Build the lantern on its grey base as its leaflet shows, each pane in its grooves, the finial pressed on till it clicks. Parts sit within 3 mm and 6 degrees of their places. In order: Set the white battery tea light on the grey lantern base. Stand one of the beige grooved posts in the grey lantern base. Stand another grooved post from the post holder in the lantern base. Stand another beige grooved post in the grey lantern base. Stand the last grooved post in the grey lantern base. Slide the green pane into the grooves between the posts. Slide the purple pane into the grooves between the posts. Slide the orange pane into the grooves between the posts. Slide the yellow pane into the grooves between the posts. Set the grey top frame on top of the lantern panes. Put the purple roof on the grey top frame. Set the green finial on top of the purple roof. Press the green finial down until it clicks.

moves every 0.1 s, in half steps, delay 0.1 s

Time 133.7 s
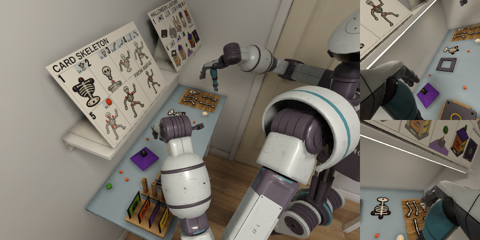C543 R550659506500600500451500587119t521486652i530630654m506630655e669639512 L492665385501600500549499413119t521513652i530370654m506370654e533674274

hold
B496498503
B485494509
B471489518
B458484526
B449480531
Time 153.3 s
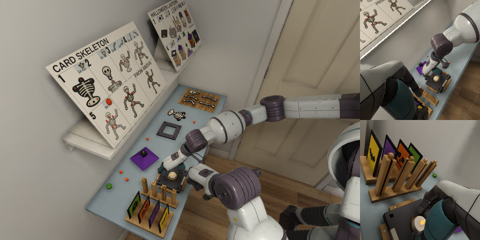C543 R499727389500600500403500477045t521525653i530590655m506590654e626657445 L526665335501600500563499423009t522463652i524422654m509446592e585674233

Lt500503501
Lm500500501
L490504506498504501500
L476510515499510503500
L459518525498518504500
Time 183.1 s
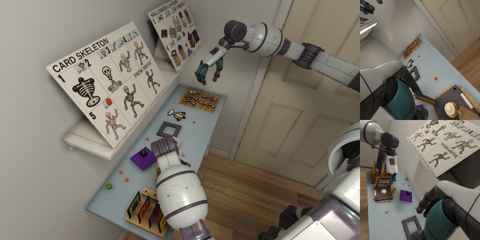C543 R543632469500600499408500462044t521525653i530590655m506591654e672609496 L498693385481598509464501407015t521467653i523417655m509446593e541657257

L517498401497504499500e568534442
L516500399e563516438
L514500405e555502441
L513504417497502499500
L508510444
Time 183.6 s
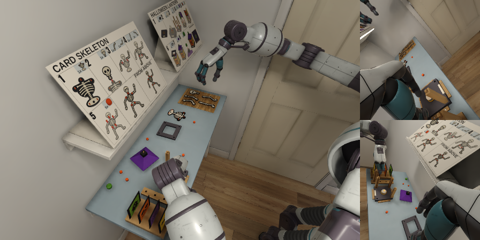C543 R543632469500600499408500462044t521525653i530590655m506591654e672609496 L502692360480598509462501407016t521467653i523417655m509446593e558662241

L505516469
L500512488
hold
hold
hold
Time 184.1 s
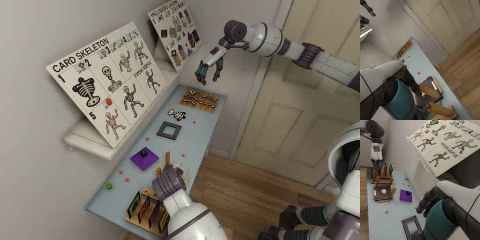C543 R543632470500600499408500462044t521525653i530590655m506591654e672609496 L503694356481598508462500408016t521467653i523417655m509446593e561663239

L500514496500498500500
L498528492
L499538494
L500540496
L501538497
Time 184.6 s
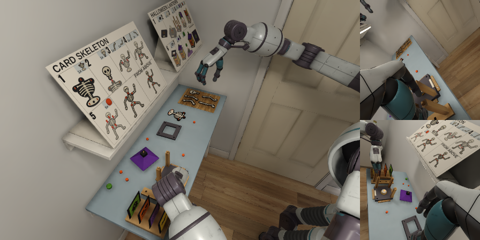C543 R543632470500600499408500462044t521525653i530590655m506591654e672609496 L503703354481598508463500407016t521467653i523417655m509446593e564665239

L500530500
L500516500
hold
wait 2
Lt500498500i500504500
Lt500496500i501506500
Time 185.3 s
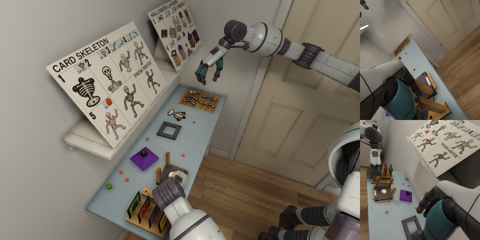C543 R543632470500600499408500462044t521525653i530590655m506591654e672609496 L503706354481598508463500407015t522467653i523418655m509446593e565666239

Li501506500
Lt500497500i501506500
Lt500497500i501505500
Lt500497500i501506500
Lt499497500i500506500
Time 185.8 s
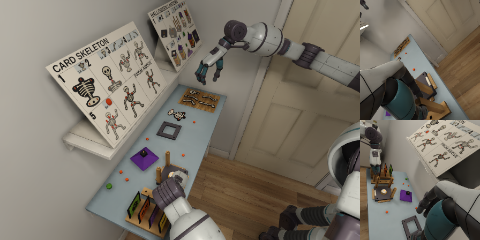C543 R543632470500600499408500462044t521525653i530590655m506591654e672609496 L503706354481598508463500407006t522462653i524426655m509446593e565666239

Lt500498500i500504499
Lt501492498i501508497m500500497
Lt502486496i502512495m500501496
Li502512495m500501496
Lt501485496i502514495m500500496
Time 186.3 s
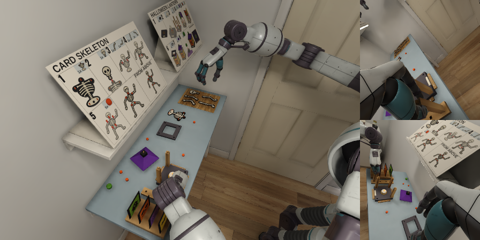C543 R543632470500600499408500462044t521525653i530590655m506591654e672609496 L503706354481598508463500407004t521461653i524428655m509446590e565666239

Lm500500496
Lt502486496m500500496
Lm500500496
L500492500
L500476500m500500496
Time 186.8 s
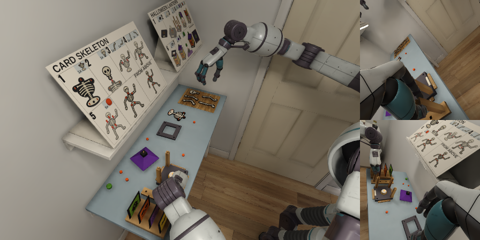C543 R543632470500600499408500462044t521525653i530590655m506591654e672609496 L503705354481598508463500407003t521461653i524428655m509446583e565666239

L498464508500494500500
L493460523500486500500
L487460541500478500500m500499498
L484460554500470500500
L485466556500466500500
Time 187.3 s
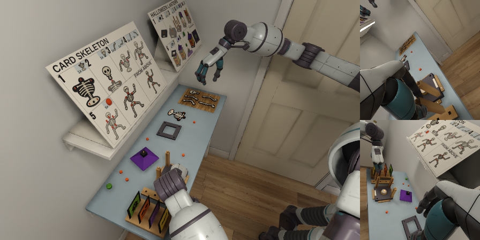C543 R543632469500600499408500462044t521525653i530590655m506591654e672609496 L500695362480598504478500403004t521461653i524428655m509445579e559664242

L487470552503464501500
L495476545503462501500
L501482539503462501500e494522529
L504486533501462502500e499528529
L506490529501462502500
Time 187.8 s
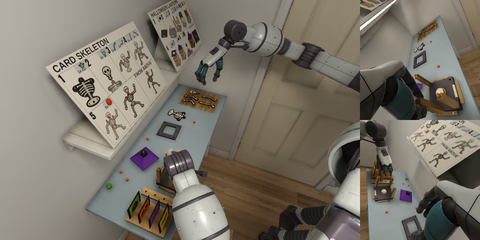C543 R543632469500600499408500462044t521525653i530590655m506591654e672609496 L499689373480598499509500400004t521461653i524428655m509445579e554667250

L509494527501462502500
L510494524502464503500
L511496522501464502500
L511496522501462502500
L511496522501462502500
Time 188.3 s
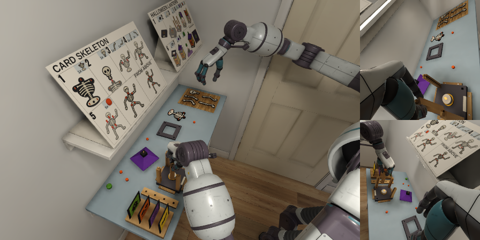C543 R543632469500600499408500462044t521525653i530590655m506591654e672609496 L501687380481598492546501411004t521461653i524428655m509445579e554674259

L512498523501464502500
L514500522498464501500
L515502524498462501500
L518504526501462502500
L522510529500464500500
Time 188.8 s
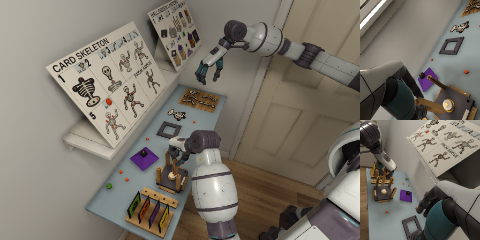C543 R543632470500600499408500462044t521525653i530590655m506591654e672609496 L504687385484598487571502430004t521461653i524428655m509445579e554683274

L528518530498464501500
L535526535498464501500
L543534540498466501500
L545538538498470501500
L538538531498476501500
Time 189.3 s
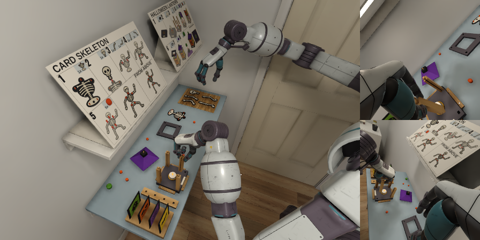C543 R543632470500600499408500462044t521525653i530590655m506591654e672609496 L515694395490598482591502459004t521461653i524428655m509445579e558693292

L523534519498484501500
L511522510
L504510502
hold
hold
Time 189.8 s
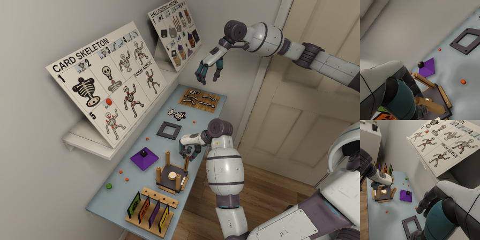C543 R543632469500600499408500462044t521525653i530590655m506591654e672609496 L518699398491598481594502466004t521461653i524428655m509445579e562696296

hold
L498502501499498498500
L496506500
L496510500499498498500
L497512499499498498500
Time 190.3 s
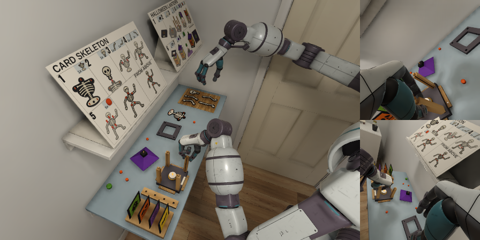C543 R543632470500600499408500462044t521525653i530590655m506591654e672609496 L517701398492598480594501467004t521461653i524428655m509445579e562697297

L498510501501498497500
L500510500t503486497i502514496m500499500
L500510500500500500500
L500510500
L500510500
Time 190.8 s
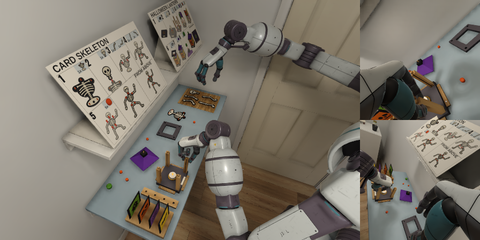C543 R543632470500600499408500462044t521525653i530590655m506591654e672609496 L517704398493598480595500468004t522460653i524428655m509444579e563697296

L500512500
L500510500
L500500500
hold
L500498500
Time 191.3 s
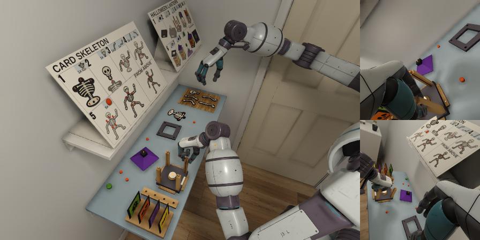C543 R543632470500600499408500462044t521525653i530590655m506591654e672609496 L517704398493598480595500468004t522460653i524428655m509444579e563698296

hold
hold
hold
Lt502489497i502512496
Lt501496499i501504499
Lt500501500i500499500
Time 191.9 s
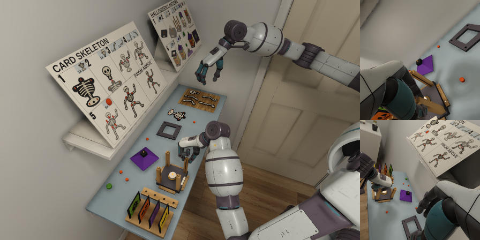C543 R543632470500600499408500462044t521525653i530590655m506591654e672609496 L517704398493598480595500468005t522461653i524427655m509444579e563698296

hold
Li500499500
Lt500501500
Lt500503500i500498500
Lt500506500i499492499m500500502
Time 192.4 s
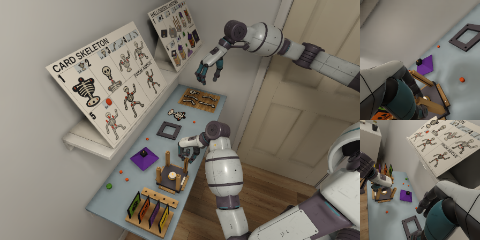C543 R543632470500600499408500462044t521525653i530590655m506591654e672609496 L517704398493598480595500468009t522464654i524424656m509444579e563698296

Lt500506500i499491499m500502508
Lt500503500m500501505
Lt499500500i499498500m500503506
Lm500502505
L500498500t500499500
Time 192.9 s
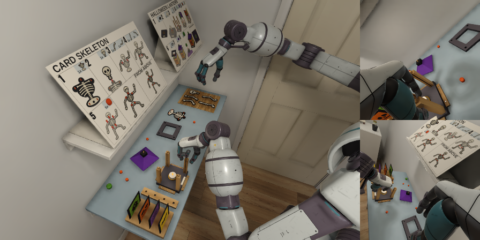C543 R543632470500600499408500462044t521525653i530590655m506591654e672609496 L517704398493598480595500468015t521468654i523417655m509448588e563698296

L500486500t500499500m500500503
L500470500m500499502
L500456500
L500448500m499499502
L500454500m499499502
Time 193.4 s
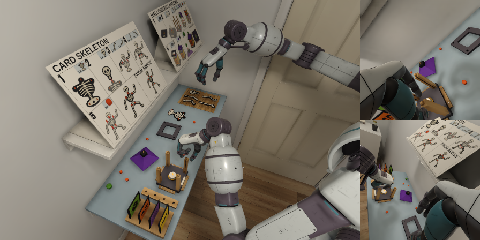C543 R543632470500600499408500462044t521525653i530590655m506591654e672609496 L517694398493598480595500468015t521467654i523417655m509447592e560696299

L500464500
L500480500m500499501
hold
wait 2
Lt500501500i500498501
Lt500509502i500488502m500499510
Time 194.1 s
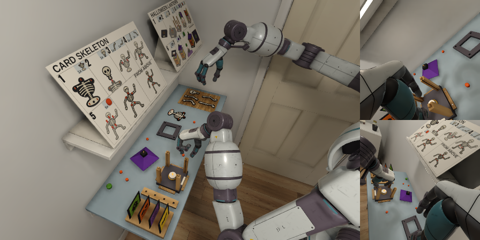C543 R543632470500600499408500462044t521525653i530590655m506591654e672609496 L517690398493598480595500468016t521467654i523416655m508446593e558695302

Lt499526502i503475502m499490535
Lt500538500i507466500m497458556
Lt501532498i506468497m500436547
Lt501522496i508480496m502444523
Lm502468503
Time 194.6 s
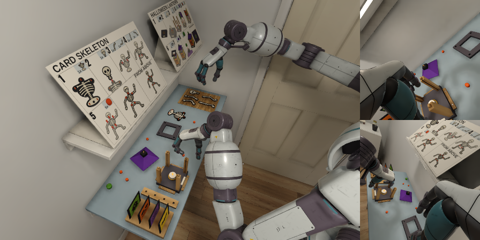C543 R543632470500600499408500462044t521525653i530590655m506591654e672609496 L517690398493598480595500468108t522509653i530373655m508387655e558695302

Lm502483499
hold
Lt500498501i500501501m500501501
L493502493t500492501i500507501m500508500
L480502482500502500500t500489501i500511501m500511500
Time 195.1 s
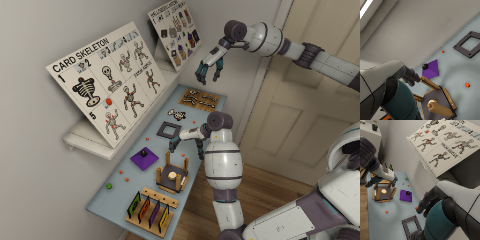C543 R543632470500600499408500462044t521525653i530590655m506591654e672609496 L517690397493598480595500468116t522511653i534373654m509376655e558695301

L464504468500504500500t500488501i500512500m500511500
L449504454500504500500t500491500i500510499m500511500e492482444
L437506442i500510500m500511500e492478432
L428506436500502500500t499498498i500510500m500511500
L426508433500504500500t499495499i500510500m500511500
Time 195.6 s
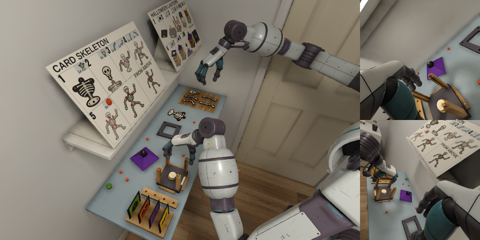C543 R543632469500600499408500462044t521525653i530590655m506591654e672609496 L505692386493598480594500465086t522498653i533390654m509392654e556690287

L424506434t500492500i500510500m500511500
L424506434t500490500i500510500m500511500
L426508433501502502500t500489500i500511500m500511500
L426508433t500489500i500511500m500510500
L424506434501502502500t500489500i500511500m500510500
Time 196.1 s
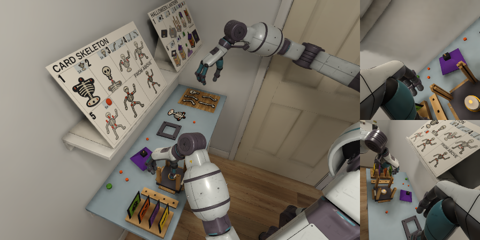C543 R543632470500600499408500462044t521525653i530590655m506591654e672609496 L484694368493598480593500463056t521485653i533407654m509409654e557684272

L424506434t500489500i500511500m500511500
L424506434500502500500t500490500i500511500m500511500
L430506439t500490500i500507500m500505500
L439504446t500490500i500505500m500504500
L454506460t500489500i500503500
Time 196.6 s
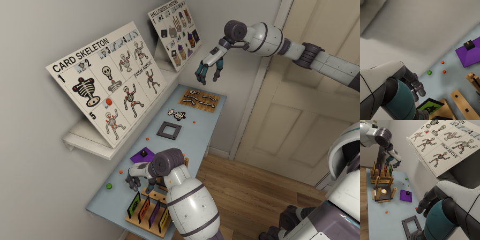C543 R543632470500600499408500462044t521525653i530590655m506591654e672609496 L465696351493598480592499462025t521469653i534423655m509423655e556679263

L474512476t500499500e501492486
L489514490t501496499i500504499m500504499
Lt500499500i500501500m500501500
L500500500t500496500m500499500
Lt500500501
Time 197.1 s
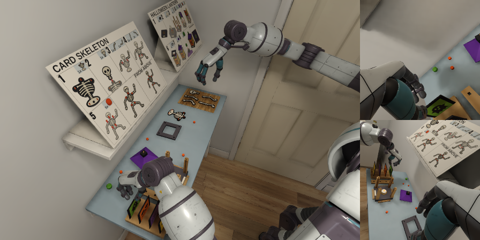C543 R543632470500600499408500462044t521525653i530590655m506591654e672609496 L459698346493598481593499462014t522461653i534426654m509427654e556678261

Lt500496499i500502499m500502499
L500508500t500498500i500499500m500499500
L500522500i500499500m500499500
L502534499
L502540499
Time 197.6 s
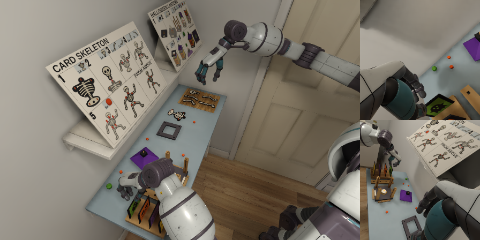C543 R543632470500600499408500462044t521525653i530590655m506591654e672609496 L460703346493598480593499462013t522459653i534426654m509425654e558679261

L500538500
L500532500
L500520500
hold
hold
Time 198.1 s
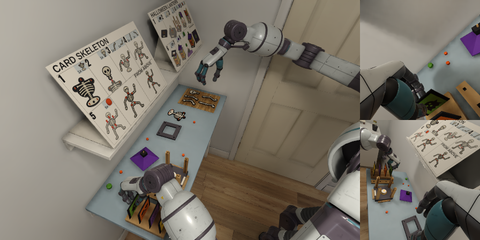C543 R543632470500600499408500462044t521525653i530590655m506591654e672609496 L460709346492598481593500462013t522459653i534425654m509425654e560681262

Li500499500
Lt500497500i500503500m500503500
Lt500496500i500504500m500505500
Lt500496500i500504500
Lt499496500i500504500m500505500
Lt499496500i500504500m500505500
Lt500496500i500505500m500505500
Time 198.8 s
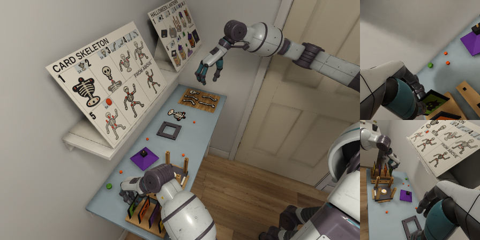C543 R543632470500600499408500462044t521525653i530590655m506591654e672609496 L460709346492598481593500462002t521454653i534430655m509431654e560681262

Lt500501500i500505500m500500499
Lt501491497i499503499m499504498
L500502500t502482493i498506497m499507496
Lt503475490i498509495m499510495
Lt503477491
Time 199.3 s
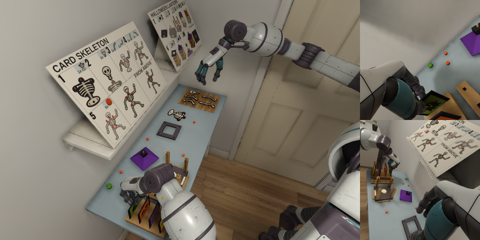C543 R543632470500600499408500462044t521525653i530590655m506591654e672609496 L460709346492598481593500462000t521451653i534433654m509433654e560681262

Li498510496m499510495
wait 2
L500484500
L501466502
L505456504500504500500
L512456509500510500500
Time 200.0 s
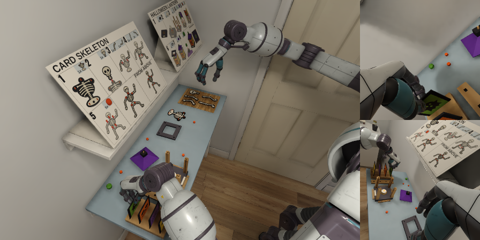C543 R543632470500600499408500462044t521525653i530590655m506591654e672609496 L460705347492598481592500462000t521451653i534433654m509434654e558680261

L519456516500520500500
L529458525500530500500
L533464527500536500500
L530464526500538500500
L527466526502538499500
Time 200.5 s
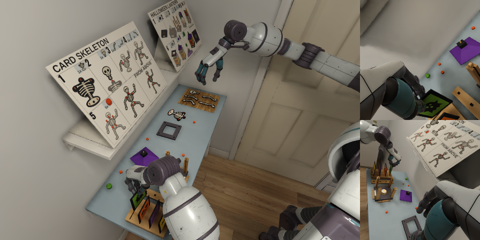C543 R543632470500600499408500462044t521525653i530590655m506591654e672609496 L467693353486598483578501438000t521451653i534433654m509434654e556674256

L526470524502536499500
L527474521502538499500
L525472522502538499500
L524472520502538499500
L524476520501538497500
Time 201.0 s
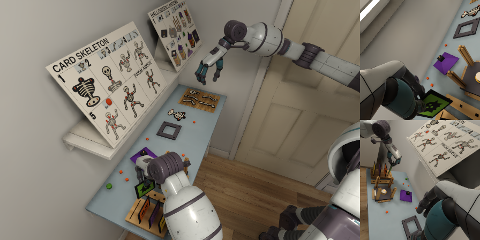C543 R543632470500600499408500462044t521525653i530590655m506591654e672609496 L473685358481598489555501416000t521451653i534433654m509434654e554667251

L521476520501538497500
L521474520502538499500
L521474520502538499500
L521476520502538499500
L521476520502538499500
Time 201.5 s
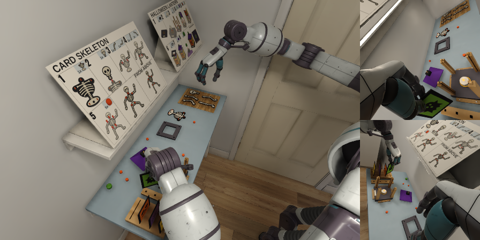C543 R543632470500600499408500462044t521525653i530590655m506591654e672609496 L480678365478598498519502402000t521451653i534433654m509434654e549661250

L524476520501536497500
L525476522501536497500
L526476524502538499500e479484515
L530478526502538499500e478488518
L534480529501538497500e476486519
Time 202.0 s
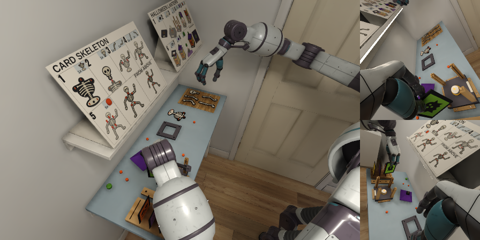C543 R543632470500600499408500462044t521525653i530590655m506591654e672609496 L487671371479598506484503401000t521451653i534433654m509434654e544655252

L538486528499534498500
L538488528500528500500
L530500522501520497500t502479492
L517508513501512497500
L506508506
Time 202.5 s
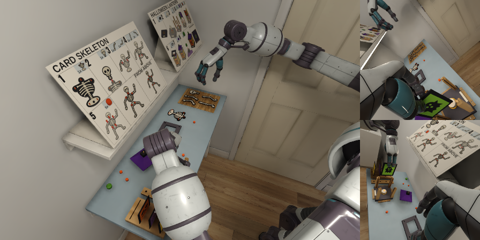C543 R543632470500600499408500462044t521525653i530590655m506591654e672609496 L495670377482598510463503407000t521451653i534433654m509434654e540654256

L503504501
hold
hold
L500508500498504501500
L497516499499506503500
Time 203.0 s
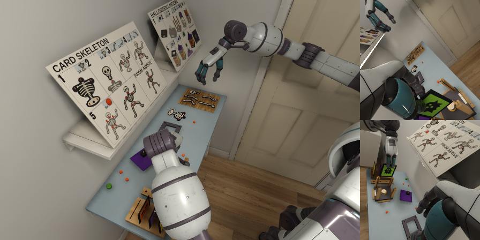C543 R543632469500600499408500462044t521525653i530590655m506591654e672609496 L496671378482598511461503408000t521451653i534433654m509434654e540654256

L497518499499504503500
L499516498
hold
hold
L500500500
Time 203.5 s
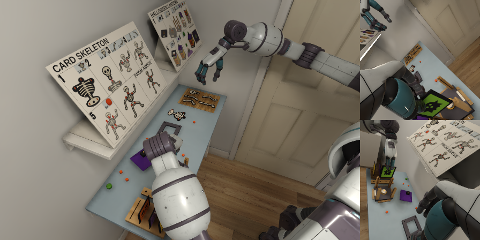C543 R543632470500600499408500462044t521525653i530590655m506591654e672609496 L496674377481598511459502409000t521451653i534433654m509434654e541655256

hold
hold
L500502500
L499506498500502500500
L499508498
L500508500
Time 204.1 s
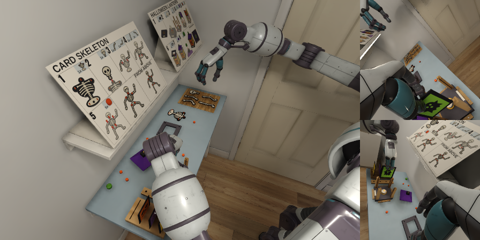C543 R543632470500600499408500462044t521525653i530590655m506591654e672609496 L496676377481598511458502409000t521451653i534433654m509434654e541655256

L500508500
L500508500
L500506500
hold
hold
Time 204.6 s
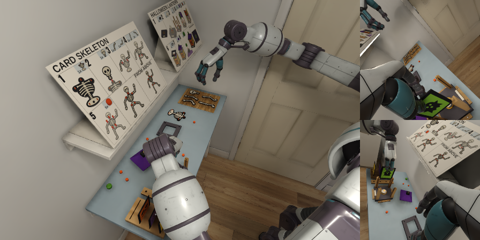C543 R543632470500600499408500462044t521525653i530590655m506591654e672609496 L496677377481598511458502409000t521451653i534433654m509434654e541656256

hold
L500516500
L500534500
L500550500
L497554499
L500558500
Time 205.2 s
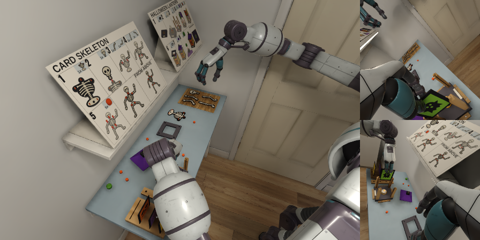C543 R543632470500600499408500462044t521525653i530590655m506591654e672609496 L495686377481598511458502409000t521451653i534433654m509434654e544660255

L500558500
L500558500
L501556497
L500544500
L500534500499500503500
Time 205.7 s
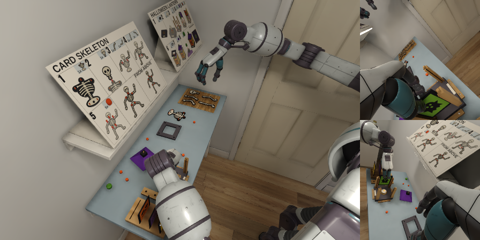C543 R543632470500600499408500462044t521525653i530590655m506591654e672609496 L496700377481598511458502409000t521451653i534433654m509434654e548665255

L500522500
L500516500
L500508500
hold
hold
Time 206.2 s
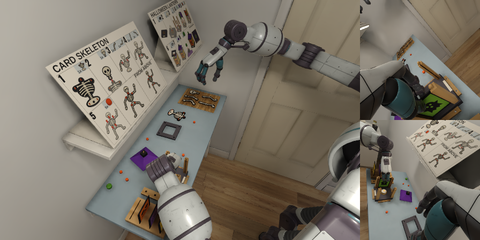C543 R543632470500600499408500462044t521525653i530590655m506591654e672609496 L496705377480597511458502409000t521451653i534433654m509434654e549666255

Lt501484495i498508497m499508497
Lt500495498i499503499m500503499
Lt500501500i500499500m500500499
Lm500499500
Li500499500m500499500
Lt500500499i500499500m500499500
Lt500503500i500497500m500497500
Lt500505500i500494500m500494500
